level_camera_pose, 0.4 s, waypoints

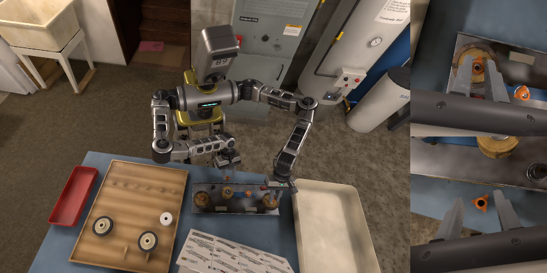R 169 968 418, 14 90 -40, -94 0 -33, 42. L 357 916 290, 0 91 -42, -100 0 0, 18. Base. Camera 1014, 4 83 55, 100 -5 0
R542742354514590460406500467042 L589729323500591458400500500018 B500500500

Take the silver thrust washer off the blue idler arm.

R542730348520590463412500452042 L587734308499590457400500503000
